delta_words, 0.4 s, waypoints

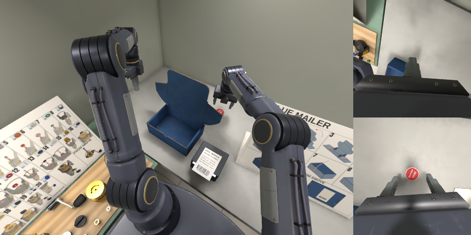R 240 589 546, 8 97 21, 93 0 -37, 72. L -194 497 568, 0 98 -20, 29 19 94, 0. Base. Head 33 52. Camera 667, 0 79 61, 100 0 0

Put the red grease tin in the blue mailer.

R right 0 L right 46 up 39 away 14 tipnear 3 cw 6 tipright 25 B500500500
